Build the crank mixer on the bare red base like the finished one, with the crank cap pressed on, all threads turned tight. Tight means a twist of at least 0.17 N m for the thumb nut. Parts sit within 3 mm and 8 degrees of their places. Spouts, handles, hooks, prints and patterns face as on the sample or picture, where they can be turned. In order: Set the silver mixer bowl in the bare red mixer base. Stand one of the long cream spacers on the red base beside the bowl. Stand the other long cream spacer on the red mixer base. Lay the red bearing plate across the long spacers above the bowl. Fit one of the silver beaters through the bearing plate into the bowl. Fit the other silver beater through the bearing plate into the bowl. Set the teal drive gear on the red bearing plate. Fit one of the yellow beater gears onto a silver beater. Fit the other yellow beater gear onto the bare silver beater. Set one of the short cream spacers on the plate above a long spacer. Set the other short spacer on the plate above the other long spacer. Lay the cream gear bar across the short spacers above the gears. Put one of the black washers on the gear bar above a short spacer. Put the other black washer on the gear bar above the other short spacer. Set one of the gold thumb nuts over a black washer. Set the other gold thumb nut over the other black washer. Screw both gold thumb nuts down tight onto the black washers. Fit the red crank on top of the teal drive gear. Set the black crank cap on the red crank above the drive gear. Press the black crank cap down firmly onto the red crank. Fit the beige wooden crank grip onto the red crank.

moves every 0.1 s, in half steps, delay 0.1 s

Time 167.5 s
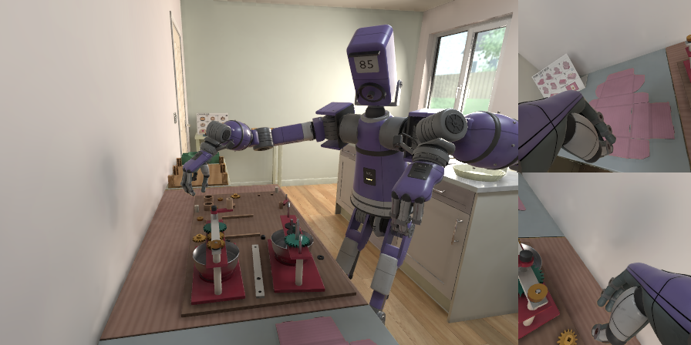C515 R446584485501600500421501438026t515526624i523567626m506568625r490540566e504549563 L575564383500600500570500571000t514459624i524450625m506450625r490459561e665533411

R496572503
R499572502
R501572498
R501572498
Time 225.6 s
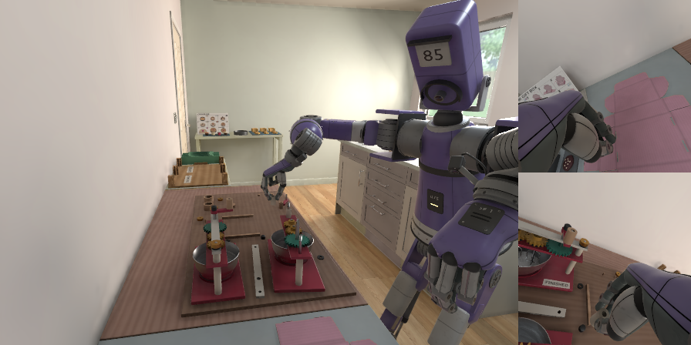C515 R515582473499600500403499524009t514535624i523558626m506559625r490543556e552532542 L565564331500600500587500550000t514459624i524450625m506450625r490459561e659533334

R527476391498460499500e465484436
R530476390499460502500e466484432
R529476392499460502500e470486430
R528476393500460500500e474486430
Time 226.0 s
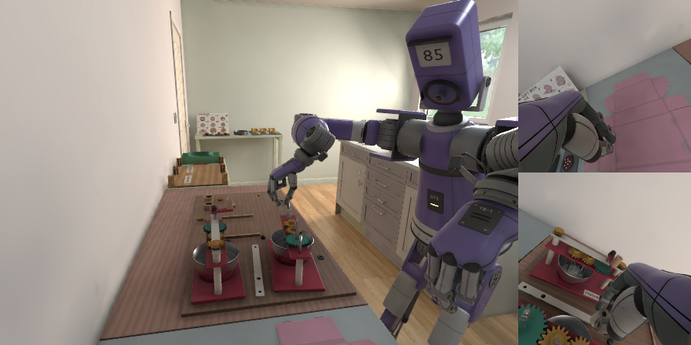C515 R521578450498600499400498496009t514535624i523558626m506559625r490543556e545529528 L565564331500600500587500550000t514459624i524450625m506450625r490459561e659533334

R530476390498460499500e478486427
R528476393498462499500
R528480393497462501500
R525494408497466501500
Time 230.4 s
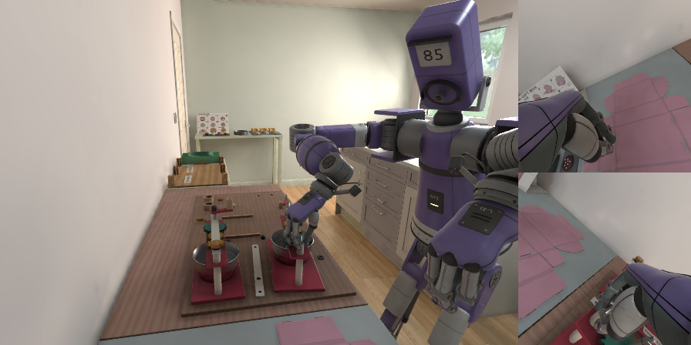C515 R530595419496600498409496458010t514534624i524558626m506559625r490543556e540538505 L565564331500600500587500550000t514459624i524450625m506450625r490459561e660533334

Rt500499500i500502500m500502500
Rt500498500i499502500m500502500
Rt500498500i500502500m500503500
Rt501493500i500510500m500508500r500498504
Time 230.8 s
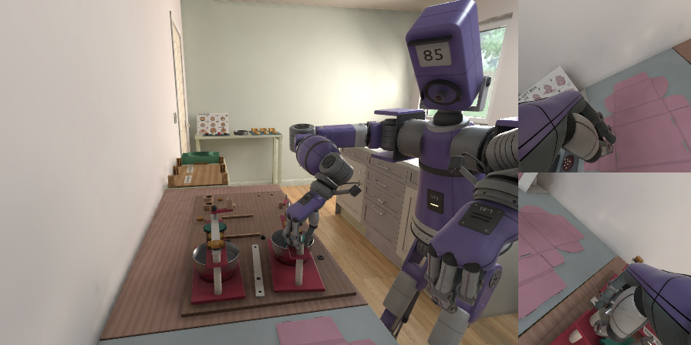C515 R530595419496600498409496458015t514531624i524561626m506562625r490543556e540538505 L565564331500600500587500550000t514459624i524450625m506450625r490459561e660533334

Ri500508500r500497506
Rr500497507
Rr500499505
Rm501500500r500500504
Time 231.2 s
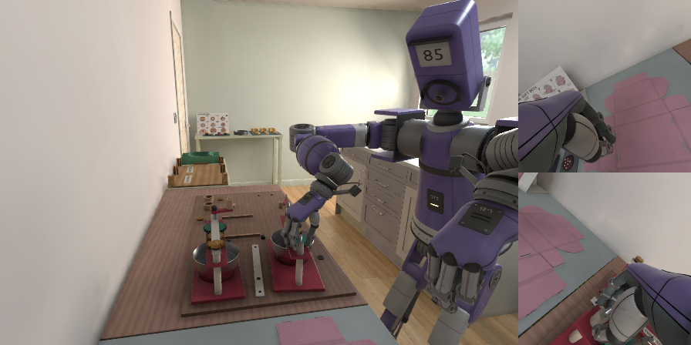C515 R530595419496600498409496458028t515525624i524569626m506569625r490540563e540538505 L565564331500600500587500550000t514459624i524450625m506450625r490459561e660533334

hold
hold
Rr500500501
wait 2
R500478500
R500454500
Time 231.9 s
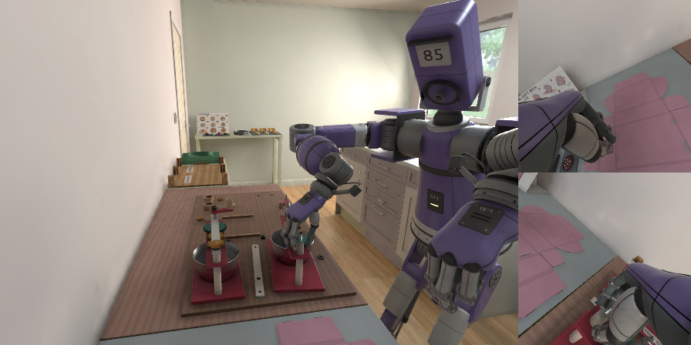C515 R530594419496600498409496458029t515525624i524569626m507569625r490540566e540537505 L565564331500600500587500550000t514459624i524450625m506450625r490459561e660533334

R501434498
R498434504
R487430518e503460521
R472436540501502498500e507462541
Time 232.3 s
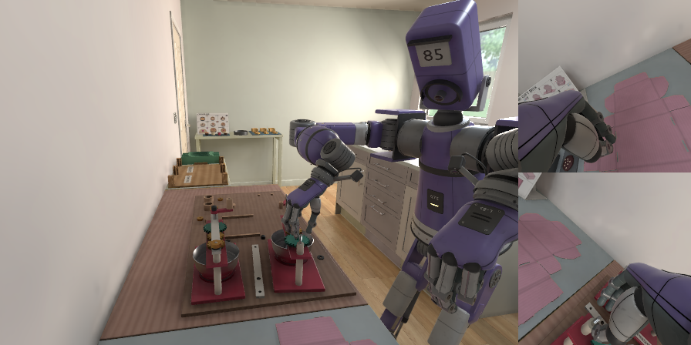C515 R530582419496600498409496458029t515525624i524569626m507569625r490540566e540530507 L565564331500600500587500550000t514459624i524450625m506450625r490459561e660533334

R454446562e512472566
R444462577502500496500e517486579
R438470585e522492582
R435470586502498496500e525494577
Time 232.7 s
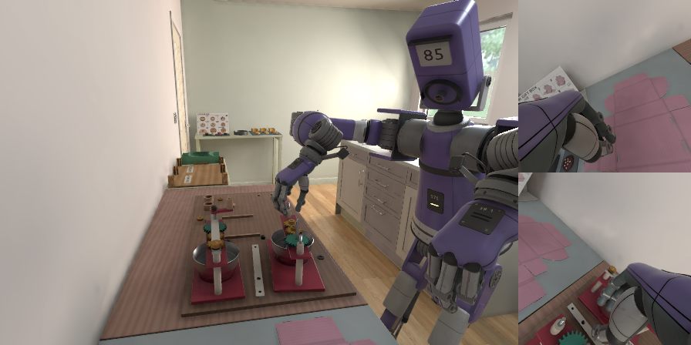C515 R520572432498600499409497458029t515525624i524569626m507569625r490540566e543526522 L565564331500600500587500550000t514459624i524450625m506450625r490459561e660533334

R439470584e526494569
R443474579502500496500e525498559
R451476567e521498544
R463484549e515500529
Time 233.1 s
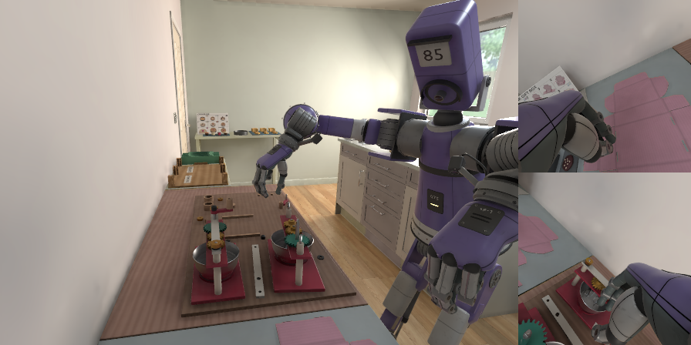C515 R508566449500600499409500458029t515525624i524569626m507569625r490540566e548526535 L565564331500600500587500550000t514459624i524450625m506450625r490459561e660533334

R481494524e508498515
hold
R500496500
hold
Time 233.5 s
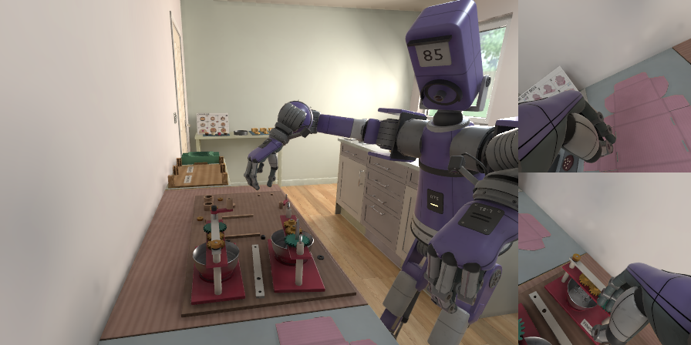C515 R504564454500600499409500458029t515525624i524569626m507569625r490540566e549525536 L565564331500600500587500550000t514459624i524450625m506450625r490459561e660533334

R500500500
hold
Lt500498500i500499501
Lt499510503i501486504m499507492
Lt499525504i499468504m499513475r500500501
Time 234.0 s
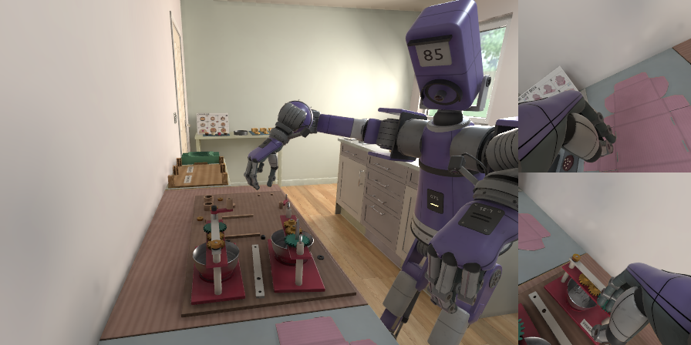C515 R504564454500600500409500458029t515525624i524569626m507569625r490540566e549525536 L565564331500600500587500550000t514461625i524446627m505452623r490459561e660533334

Lt497541500i493454499m500509460r500501503
Lt501539497i494463496m501500464r500501505
Lt502529495i494478495
Li496490497m501497493
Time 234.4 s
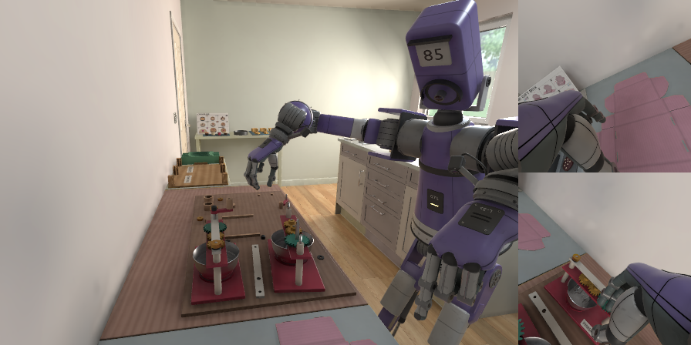C515 R504564454500600500409500458029t515525624i524569626m507569625r490540566e549525536 L565564331500600500587500550062t514506625i518401626m506459579r490460565e660533334

Li497494498m500498497
Lm500498497
B500500499
B501503496
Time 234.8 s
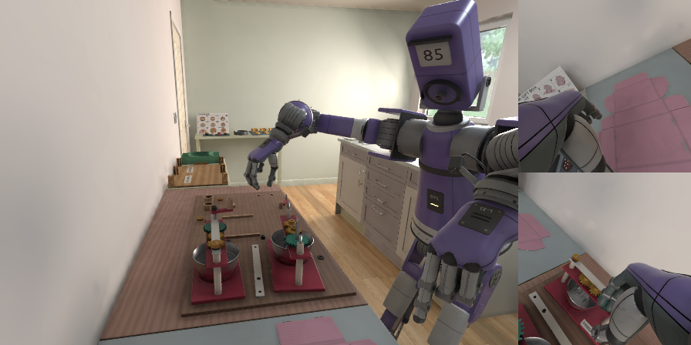C515 R504564454500600500409500458029t515525624i524569626m507569625r490540566e549525537 L565564331500600500587500550072t515512623i515395624m506457575r490460566e659533334

B502508491
B503513485
B504518479
B505522474
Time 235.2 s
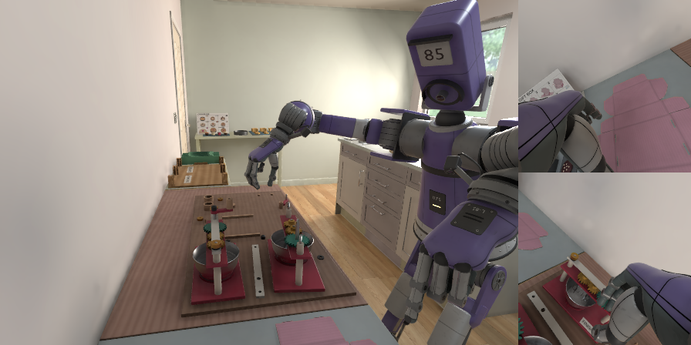C515 R505564455500600499408500461029t515525624i524569626m507569625r490540566e553525536 L561564330500600500589500546072t515512623i515395624m506457575r490460566e655533329

B507526470
B508530465
B509533461
B509535459
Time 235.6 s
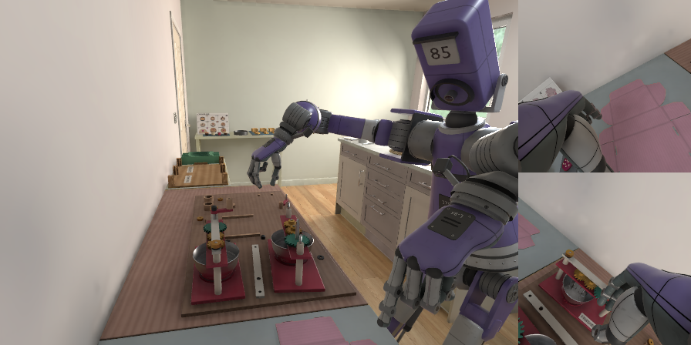C515 R507564457500600499404500470029t515525624i524569626m507569625r490540566e563525532 L551564326500600500593500537072t515512623i515395624m506457575r490460566e645533317

B509537457
B510538455
B511539453
B511539453
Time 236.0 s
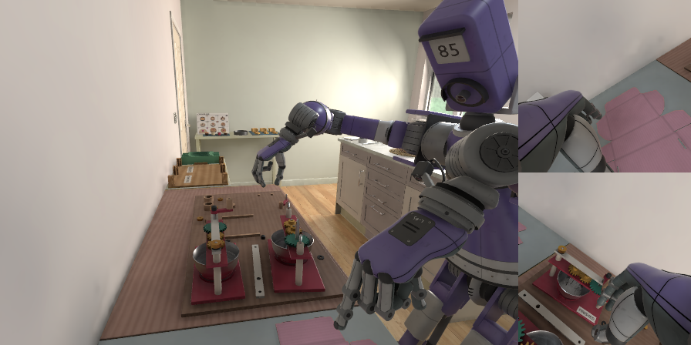C515 R510564459500600500401500483029t515525624i524569626m507569625r490540566e575525527 L537564324500600500597500525072t515512623i515395624m506457575r490460566e629533303

B510539454
B510538456
B509535458
B509533460
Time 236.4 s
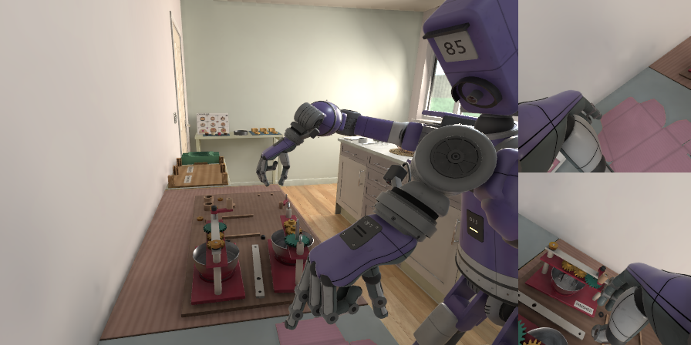C515 R514564460500600500400500496029t515525624i524569626m507569625r490540566e587525520 L523564323500600500599500513072t515512623i515395624m506457575r490460566e611533291

B508531463
B507527468
B506524472
B504519478
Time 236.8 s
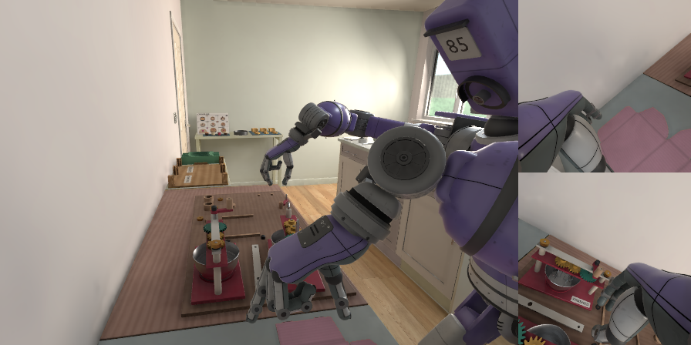C515 R516564461500600500400500505029t515525624i524569626m507569625r490540566e595525514 L512564324500600500600500503072t515512623i515395624m506457575r490460566e597533283

B503515483
B502510489
B501505494
hold
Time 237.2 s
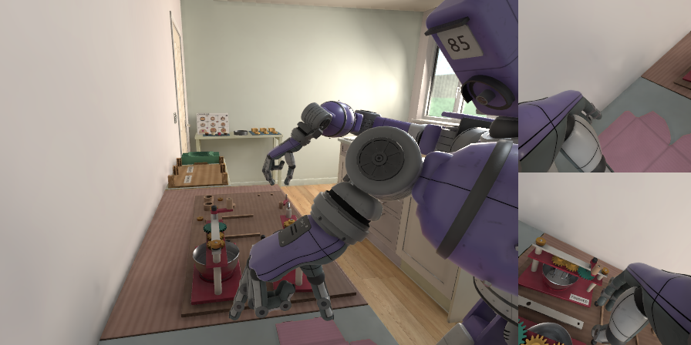C515 R517564461500600500400500509029t515525624i524569626m507569625r490540566e597525511 L508564324500600500600500500072t515512623i515395624m506457575r490460566e592533281

hold
hold
hold
hold
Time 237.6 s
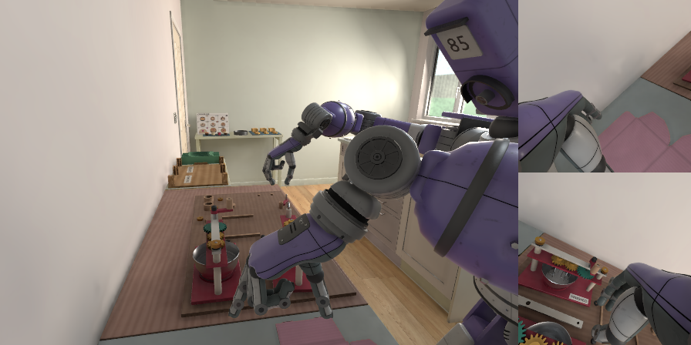C515 R517564462500600500400500509029t515525624i524569626m507569625r490540566e598525511 L508564325500600500600500500072t515512623i515395624m506457575r490460566e592533281

hold
hold
L500502504500502500500t500497501i500501500
L498512526501508503500t501489502i500506502
L495526551503516504500t501484501i500510501
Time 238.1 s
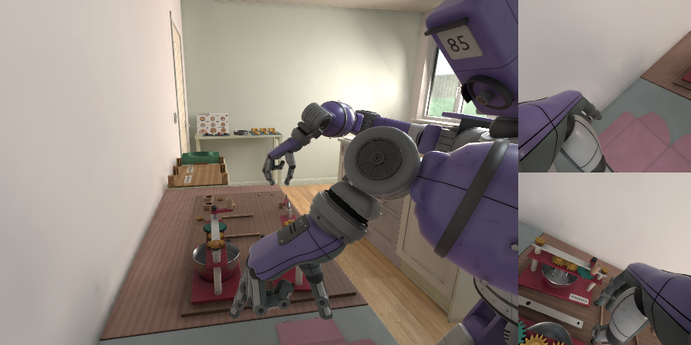C515 R517564462500600500400500509029t515525624i524569626m507569625r490540566e598525511 L508565327499600500600501497066t515508624i515399625m506457575r490460566e592533281

L493538577504524506500t500487500i500510500
L492546594504530506500t500490499i500509499
L494550604505532509500t500489500i500510500
L494552604505532507500t500486500i500512500
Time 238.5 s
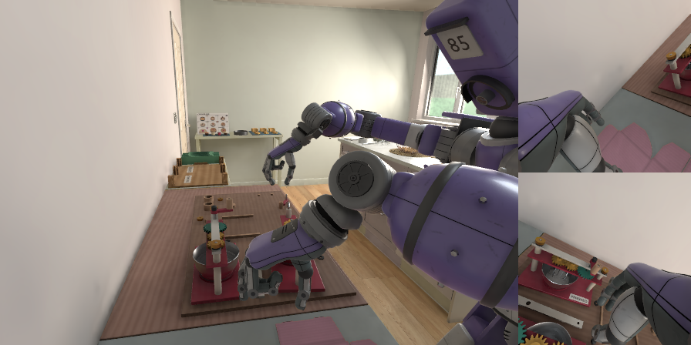C515 R517564462500600500400500509029t515525624i524569626m507569625r490540566e598525511 L506573345495600503597505478042t515492624i515413625m506457575r490460566e586537285

L492552603505534509500t500487500i500512500e462522532
L490550602505534509500t500490500i500511500
L492548603505532509500t500492500i500512500
L494552604505532507500t500499500i500505499m500500499
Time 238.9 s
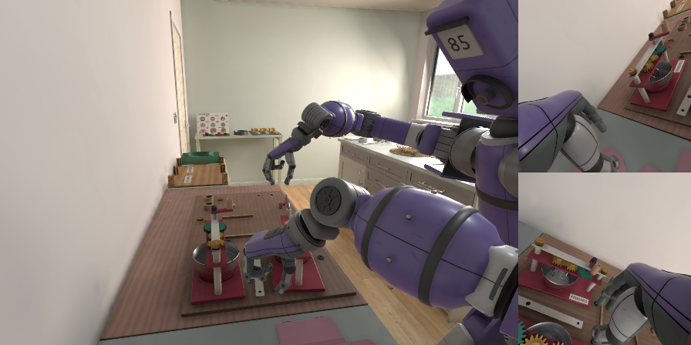C515 R517564462500600500400500509029t515525624i524569626m507569625r490540566e598525511 L505584366491599508589512456020t515477624i515428626m506457575r490460566e577543292

L492550603505532507500t501484496i502518495m500500497r500500498
L492552603507534508500t500498500i500502500m500499500r499500500e460530554
L491550600506532510500t500493499i500507499m500499500
L490550602505532509500t502481494i503518494m500500498r500499498
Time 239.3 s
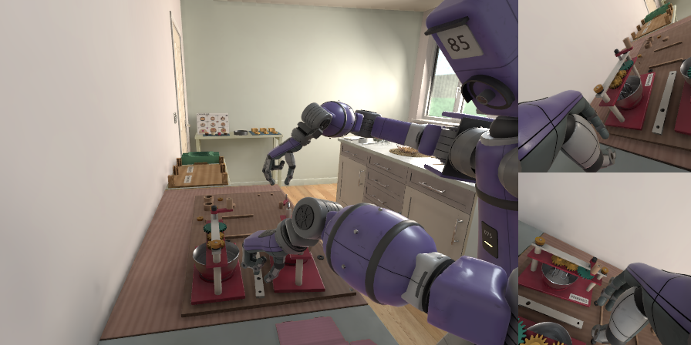C515 R517564462500600500400500509029t515525624i524569626m507569625r490540566e598525511 L503594388488598514576518437009t515470623i516437624m506456573r490460565e569549303

L492550603505532509500t500503501i499496501m500500501r501500501
L493550601505532509500
L493556595505532507500
L491556582505530507500
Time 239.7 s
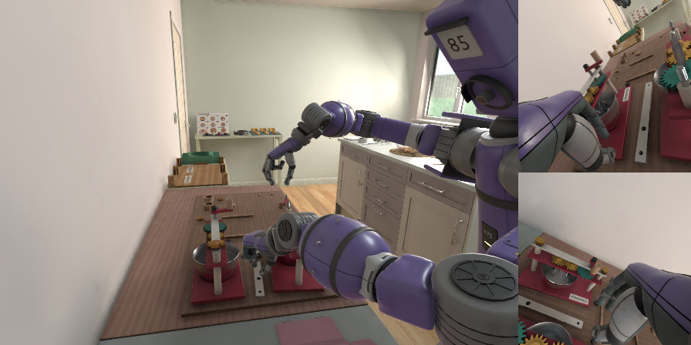C515 R517564462500600500400500509029t515525624i524569626m507569625r490540566e598525511 L501605409487597520558524422012t515472624i515434625m506456574r490460566e562556319

L494556553504518506500e489522550
L498548526t500501500
L499528506
hold
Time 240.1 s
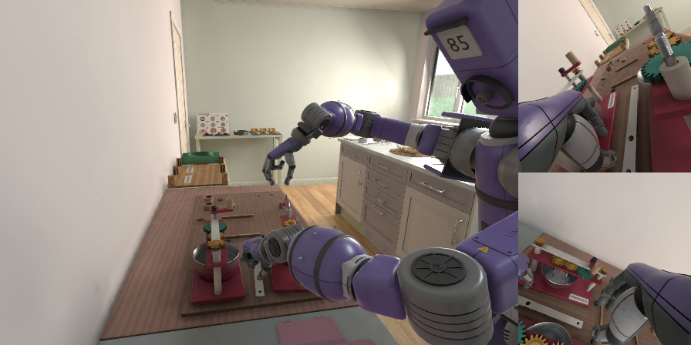C515 R517564462500600500400500509029t515525624i524569626m507569625r490540566e598525511 L500614416486597522551526418014t515473624i515433625m506456574r491460566e561560326

hold
hold
L498520499
L498536499
L500542500
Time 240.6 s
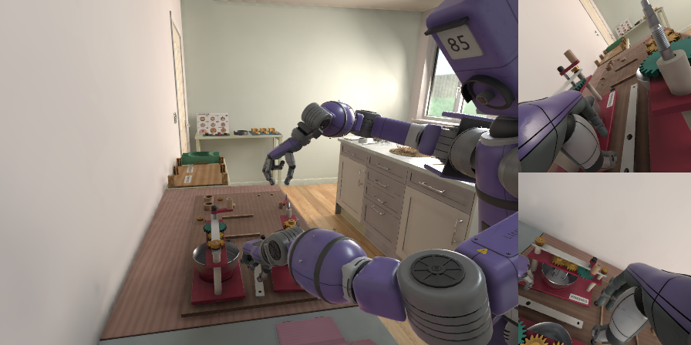C515 R517564462500600500400500509029t515525624i524569626m507569625r490540566e598525511 L500617416486596522551526418014t515473624i515433625m506456574r491460566e561562327

L497532501
L499526502
L500522500
hold
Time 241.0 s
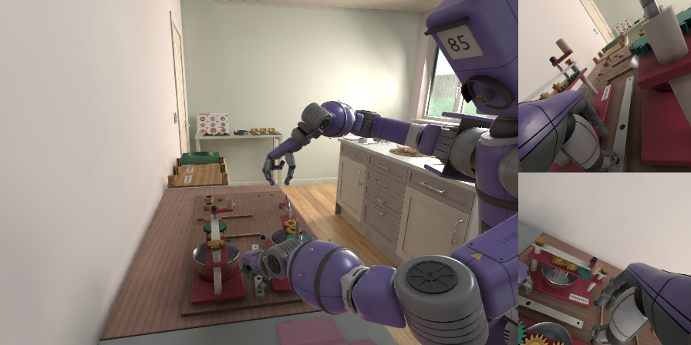C515 R517564462500600500400500509029t515525624i524569626m507569625r490540566e598525511 L499623417486596522551527418013t515472624i515433625m506456574r491460566e562565329

L500512496499500497500
L502510483t499504501
L502510470t499506502
L502508459t499507502
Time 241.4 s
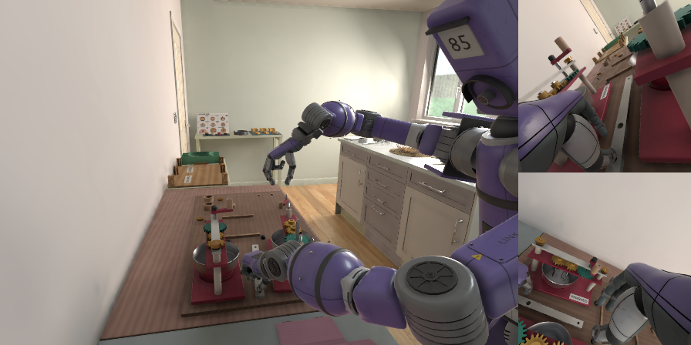C515 R518564462500600500400500509029t515525624i524569626m507569625r490540566e598525511 L500623415486597522551526418010t516469623i515433625m506456574r491460566e562565327

L503508457t499509502
L502508459t499511502
L503508462t498512502
L503508475t498513502
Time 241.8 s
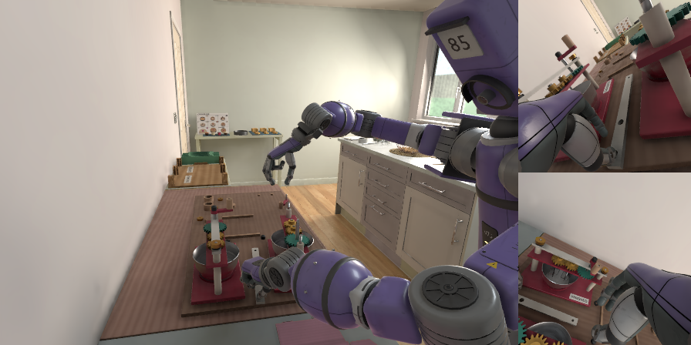C515 R518564462500600500400500509029t515525624i524569626m507569625r490540566e598525511 L500623408486596522551526418009t516468623i515433625m506456574r491460566e564564322

L502506487t498513502
L502496496t499513502
L502484496t499515502i500497500e496484489
L501480494501496498500t500514501i500495500
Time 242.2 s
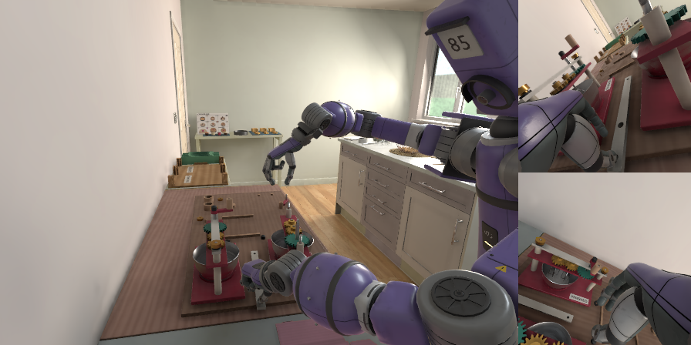C515 R517564462500600500400500509029t515525624i524569626m507569625r490540566e598525511 L500622405486597522551526418018t514478625i515433625m506456574r491460566e564563319

L501482494504492497500t500505500i500496500
L502490496503488495500t501495499
L501496498504484493500t501492499
L501498498504482493500
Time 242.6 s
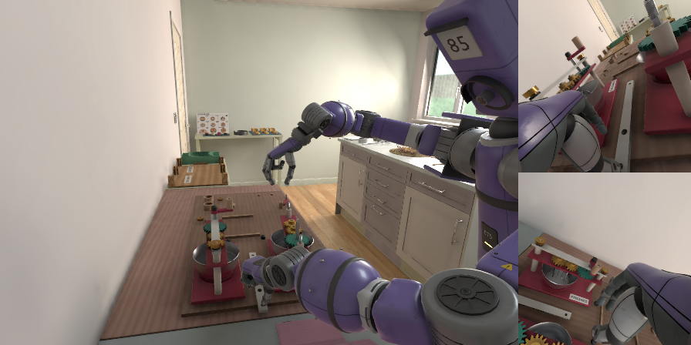C515 R517564462500600500400500509029t515525624i524569626m507569625r490540566e598525511 L501619404488597523557526422026t515483625i515429625m506456574r491460566e565562317

L502498496504482493500
L502498496504482493500
L501498498504482493500t500499500
L499498497504484493500
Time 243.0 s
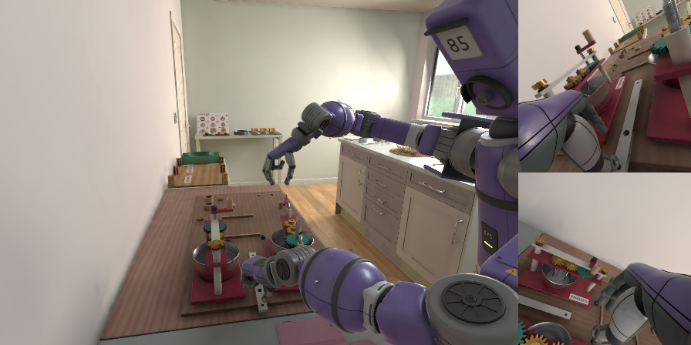C515 R517564462500600500400500509029t515525624i524569626m507569625r490540566e598525511 L501619404490597524568524431022t515479625i515428625m506456574r491460566e566564317

L502498496504484493500
L502498496504482493500
L502500496504482493500
L501500498504482493500
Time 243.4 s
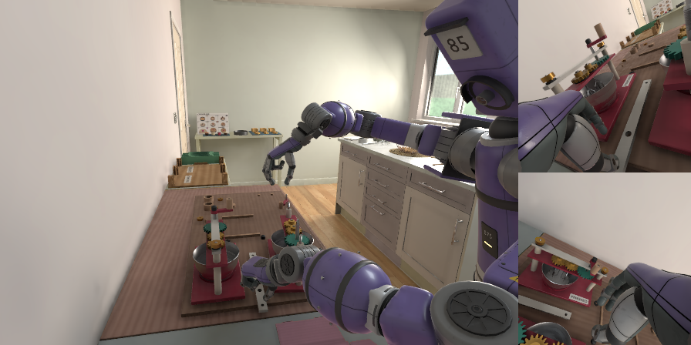C515 R517564462500600500400500509029t515525624i524569626m507569625r490540566e598525511 L501618403492596525576523439021t515478625i515428625m506456574r491460566e567566316

L501498498505484494500
L502498496504484493500
L501498494504482493500
L502498496504482493500
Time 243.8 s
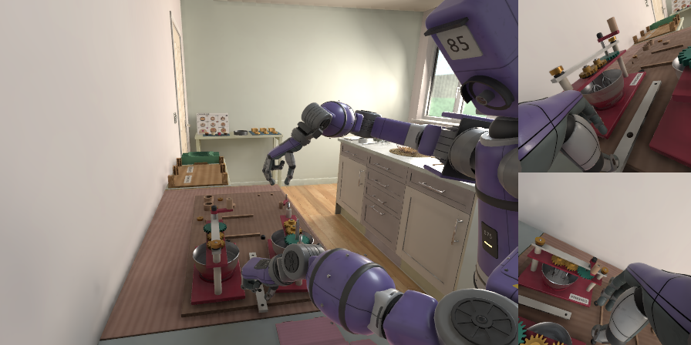C515 R517564462500600500400500509029t515525624i524569626m507569625r490540566e598525511 L501618402493596527585520451021t515478625i515428625m506456574r491460566e569569316

L502500496504482493500
L500498496503484495500
L500498496505482494500
L502500496504482493500e502502501
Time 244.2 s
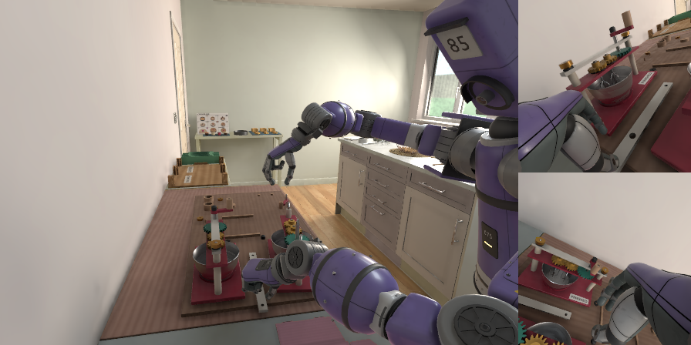C515 R517564462500600500400500509029t515525624i524569626m507569625r490540566e598525511 L502618401494595529591517462021t515478625i515428625m506456574r491460566e570571316

L502500496504482493500
L502496496504484493500
L502500496504484493500
L500498496504482493500
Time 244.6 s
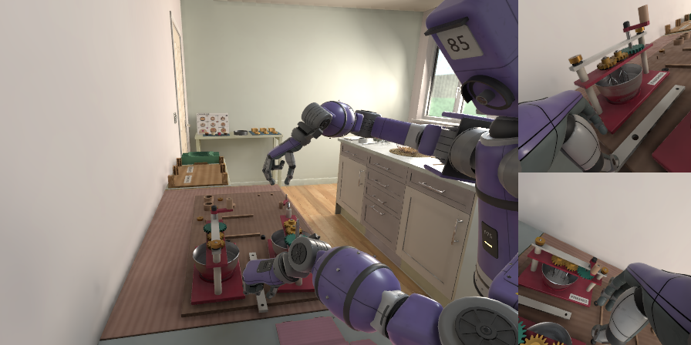C515 R517564462500600500400500509029t515525624i524569626m507569625r490540566e598525511 L502617401496595532596513474021t515478625i515428625m506456574r491460566e570572317

L502500496504482493500
L502500496504482493500
L502498496504484493500
L502498496504484493500
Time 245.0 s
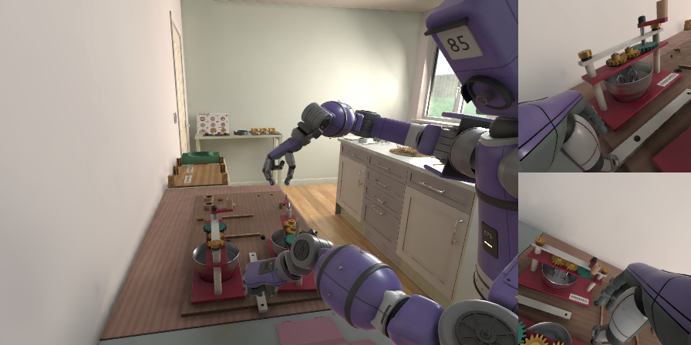C515 R517564462500600500400500509029t515525624i524569626m507569625r490540566e598525511 L502617400496594534599508487021t515478625i515428625m506456574r491460566e571573318

L502498496504482493500
L502500496504482493500
L502500496504484493500
L502500496504484493500
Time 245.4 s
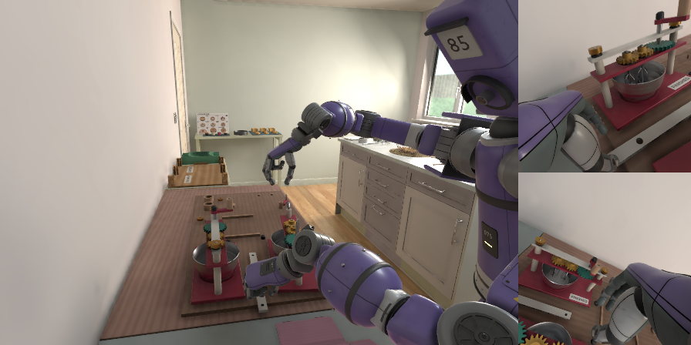C515 R517564462500600500400500509029t515525624i524569626m507569625r490540566e598525511 L503617399497593536600503499021t515478625i515428625m506456574r491460566e571575319

L500498496503486495500
hold
hold
L502500501500500500500
